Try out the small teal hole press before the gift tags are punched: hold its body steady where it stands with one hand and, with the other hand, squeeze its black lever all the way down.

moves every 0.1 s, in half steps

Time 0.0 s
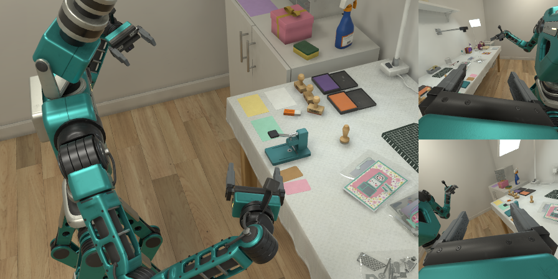C541 R511703452502507600598518497094e445734396 L433699581561507421423529443094e367751589

hold
Re494488487
Re487470467
Re484456456
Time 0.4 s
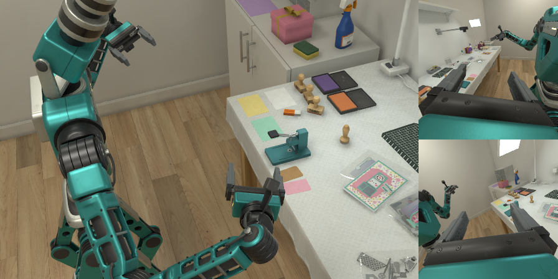C541 R511703452502507600598518497094e444731392 L433699581561507421423529443094e367751589

Re484452456
Re487450461
Re487446463
Re489444467
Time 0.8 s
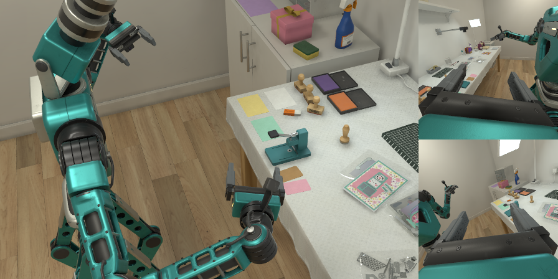C541 R511703452502507600598518497094e441719383 L433699581561507421423529443094e367751589

Re494446473
Re492446475
Re497444478
Re500444482
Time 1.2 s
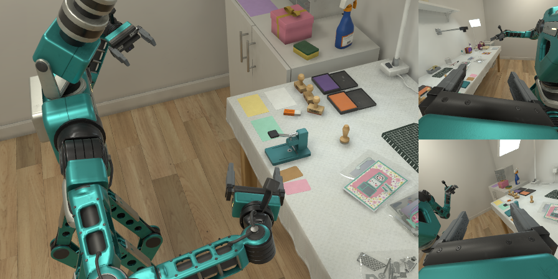C541 R511703452502507600598518497094e440707378 L433699581561507421423529443094e366751589

Re500448486
Re501454490 L500500500500500500460
R500508512498504500500 L512504498500500502460
R498522529496510501500 L530514496503500506460
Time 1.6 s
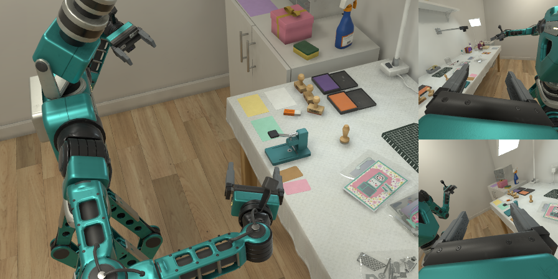C541 R511705454504508600598518494094e440699375 L435700581561508421423528443078e367751589

R497538551496518501500 L552524493505500507460
R496552571494526501500 L571532490508502511460
R495562581492530501500 L583538489508502513460e536490527
R495564583490530501500 L587540488508500513460e542492527
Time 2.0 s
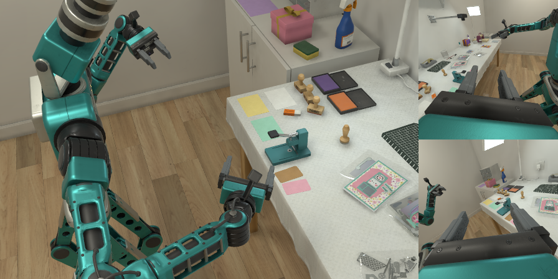C541 R510717470523513596595518475094e437703376 L451707578558517421419524446042e372749594

R496558575492528501500 L579536489508500513460e540490525
R498548561492524499500e521510509 L565530491508500511462
R499542553494520499500e524516511 L555526492507498509500
R499536549496516501500e532508512 L550524493505498507500
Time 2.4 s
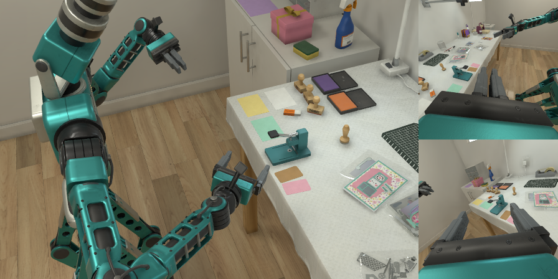C541 R510727484539518590589516458094e441705377 L465714576556526422417521447006e380747599

R498530541496514501500 L542520494503500506500
R498524533496512501500 L534516495503500506500
R498522529496512501500 L532514496503500506500
R500522528496512501500 L532514496503500506500
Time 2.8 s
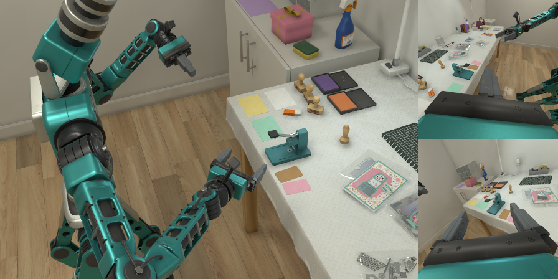C541 R509733491548520585585515449094e449704380 L473718575555530422416518448000e386746601

R500524530496512501500 L532514496505500503500
R499540549494516501500e541540537 L549524491505500507500
R499558569492524501500 L573536486506500511500
R501568579490530501500 L585542484508500513500
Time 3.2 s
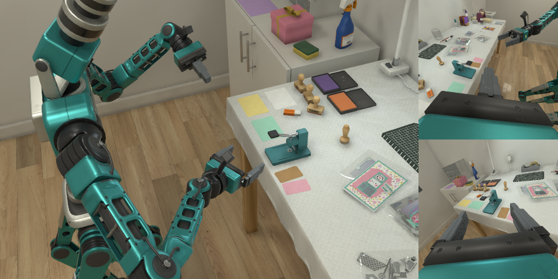C541 R509741501558523578578513438094e459712389 L484723573552536423415515449000e395744602

R499566581490530501500 L585542484510500513500
R499566581490530501500 L584542482510500513500
R503566580490532501500 L584542480508500513500
R507566580492532501500 L582544479508500515500
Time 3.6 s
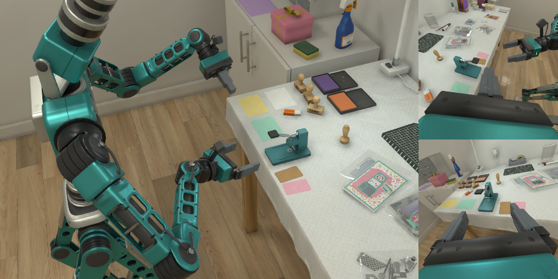C541 R510757522576529558559508419094e465734413 L505733569547547425413508451000e411740600

R509566580492530501500 L582546477510500515500
R514562575492530501500 L579546473510502513500
R520562572492530501500 L575546472508502511500
R524554559492526501500 L561542471508500511500
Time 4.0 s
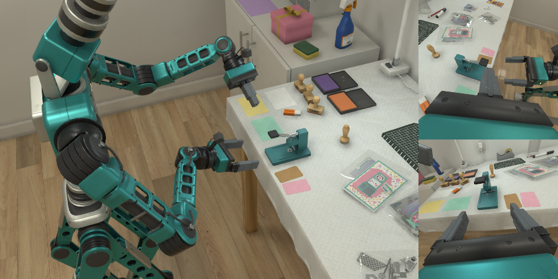C541 R513771539587533538539502408094e462747441 L522744563540556428412502453000e428734594

R528542545494520503500 L545534472505498509500
R528526526496514503500 L529524476505498505500
R524516511498510500500 L516516484503500504500
R514508502 L507508491
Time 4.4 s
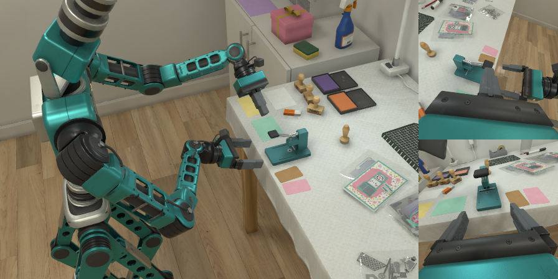C541 R519777544590534528529500404094e461747456 L527749558537560429412500453000e435731590

hold
L500500500
hold
R502500502
R513504506 L505502491
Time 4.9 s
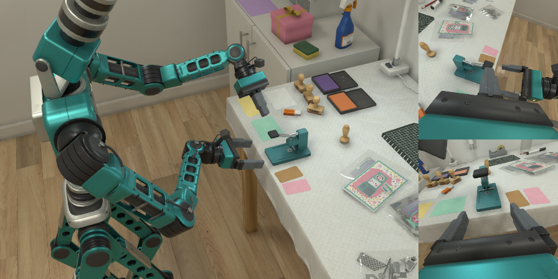C541 R519777544590534528530500404094e461747456 L527749558538560429412500453000e435731589

R528508510 L511504478
R540514513 L515508466
R549518516 L517512459
R549516516 L517514463502502500500
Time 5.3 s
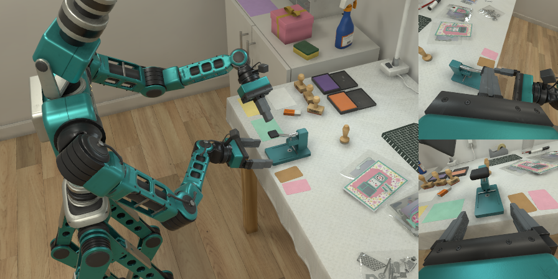C541 R527779547590534528530500404094e463745461 L531750551538560429412500453000e437731585

R542516512 L516516468
R532512510500502500500 L511514476500500500500
R519508505 L507512489
R508502503 L501506496
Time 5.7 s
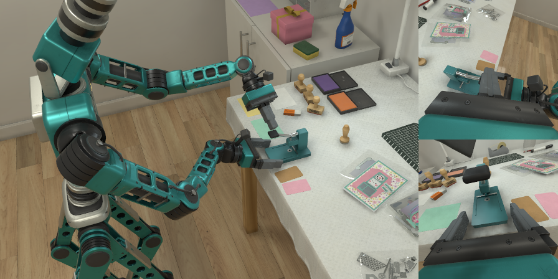C541 R535782549590534527528500404094e464743467 L533754546537560429411500453000e440730582

hold
R500500500 L500500500
hold
R500500500500500500460
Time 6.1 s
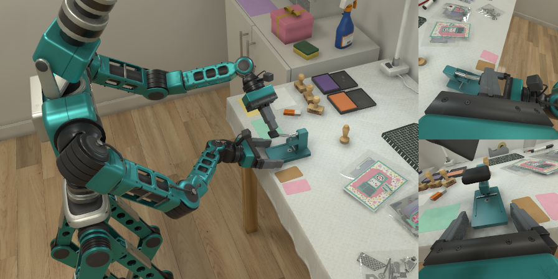C541 R535782549590534527529500404094e464742467 L533754546537560429412500453000e440730582

R500500500500500500460
R500500500500500500460
R500500500500500500460
R500500500500500500460
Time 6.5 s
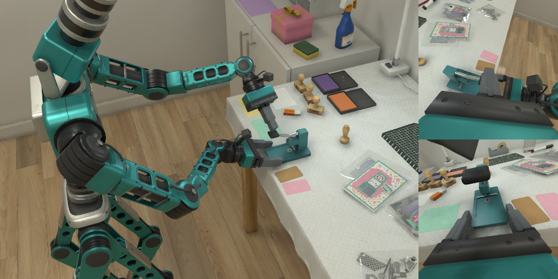C541 R535782549590534527529500404076e464742467 L533754546537560429412500453000e440730582

R500500500500500500490
R500500500500500500490
R500500500500500500490
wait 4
L500510500
L500522500
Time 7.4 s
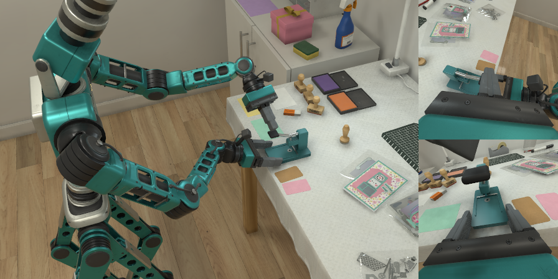C541 R535782549590534527529500404076e464742467 L533755546537560429411500453000e440730582

L500532498
L500536500
L498538500
L500538500
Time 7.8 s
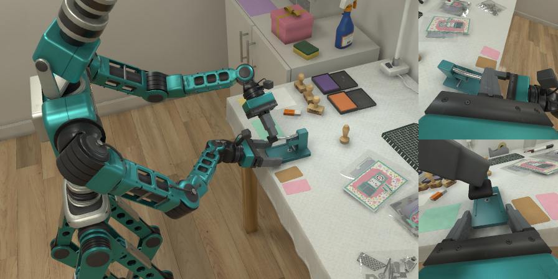C541 R535782549590534527529500404076e464742467 L533762546537560429411500454000e439732580

L500532500
L500524500
L500520500
L500520500
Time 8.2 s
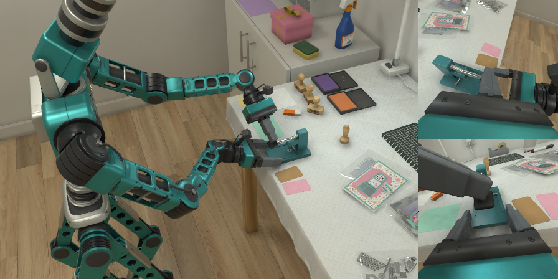C541 R535782549590534527529500404076e464742467 L533766546537560429411500454000e439732579

hold
L501520504
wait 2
L501504504
L501488504
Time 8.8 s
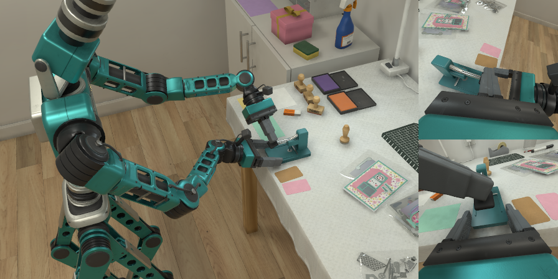C541 R535782549590534527529500404076e464742467 L533766546537559429411500454000e439732579

L502468502
L502450502
L501448504
L499452504
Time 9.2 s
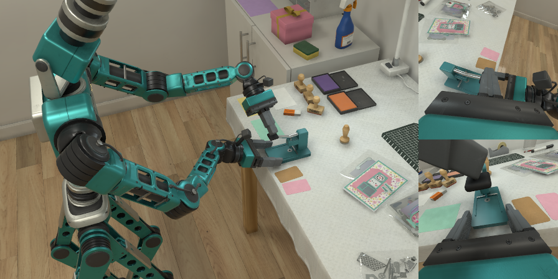C541 R535782549590534527529500404076e464742467 L533758546537560429411500453000e439731581

L498470502
hold
hold
R500500500500500502518 L494494513500500500540
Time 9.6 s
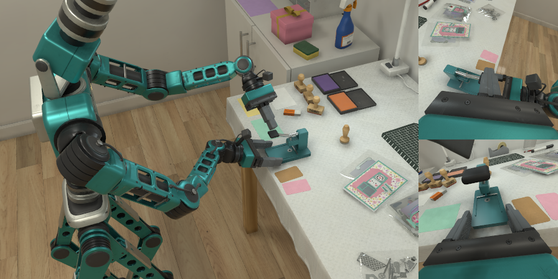C541 R535782549590534527529500404076e464742467 L533753547537560429412500453000e439731582

L488486528500500500540
L481480539500500500540
R498500498500500500500 L476478544500500500540
R487496496 L476478546500500500540
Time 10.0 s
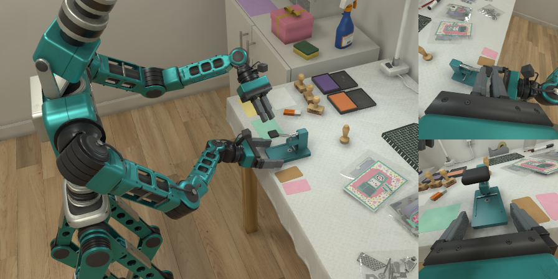C541 R535782549590534527529500404094e464742467 L529749555537560430412500453018e436731587

R473490492 L476478546500500500540
R456480486 L476476546500502500540
R443472482 L476476546500502500540
R437464480e495512462 L476476546498500500540
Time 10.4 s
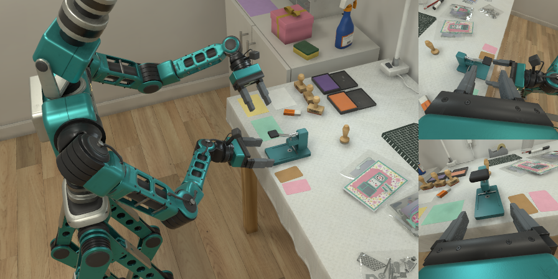C541 R526778546590534527529500404094e462746460 L523744565537560429411500454054e433730593

R435460481 L476480544498500500540
R437458482 L481482537500500500500
R441458482 L486486528
R458466488 L491490519
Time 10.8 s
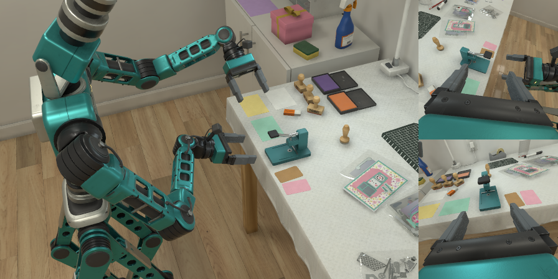C541 R511769542590534527529500404094e460748453 L519740573537560429412500453090e430729597

R475478493 L493494511
R489490495 L497498506
hold
R500500500
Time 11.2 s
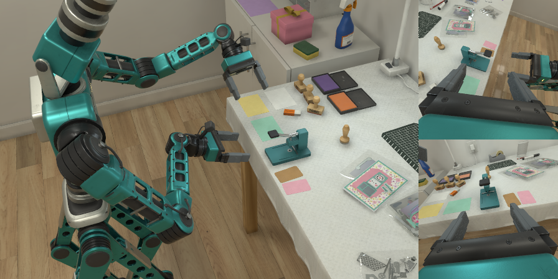C541 R508766541590534527529500404094e460748452 L518739575537560429411500453094e429729598

hold
hold
hold
hold
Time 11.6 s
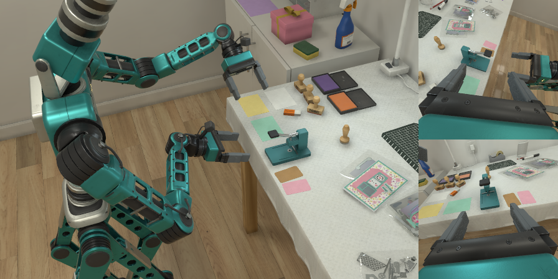C541 R508766541590534527529500404094e460748452 L518739575537560429411500453094e429729598

hold
hold
hold
hold
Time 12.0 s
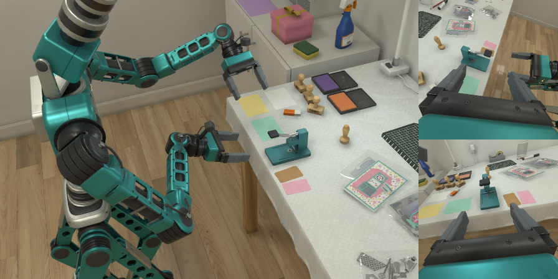C541 R508766541590534527529500404094e460748452 L518739575537560429411500453094e429729598

done
